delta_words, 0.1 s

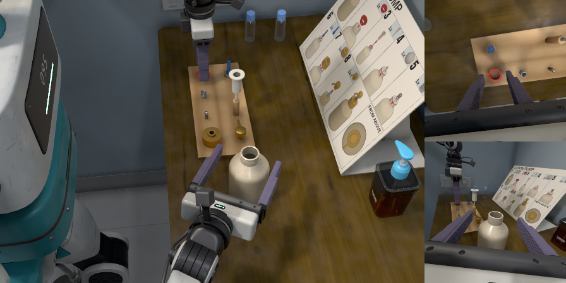R 51 799 623, 36 17 92, 93 1 -37, 106. L -40 885 983, 0 100 0, 11 0 -99, 52. Base. Camera 926, -1 76 64, 100 2 0

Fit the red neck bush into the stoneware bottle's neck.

R right 5 down 36 away 15 tipaway 0 L down 8 tipaway 0 B500500500
